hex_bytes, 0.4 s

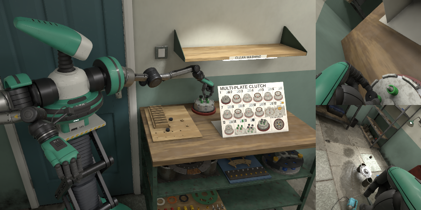R -252 524 565, 10 99 -9, 80 -13 -59, 5, tips 15 32 125, 16 61 126, 7 43 74, -10 40 66, -21 39 59. L 346 699 1558, 0 100 0, -99 0 -10, 8, tips 20 -29 124, 16 -60 125, 7 -45 63, -10 -42 56, -22 -42 51. Base. Camera 801, 0 44 90, 100 0 0

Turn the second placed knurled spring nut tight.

800800800800800800F278008008008008008008008008008008008008008008008138058017FB7F671AFFF84394C8747D26E486F8008008008018138038008008007FF801803
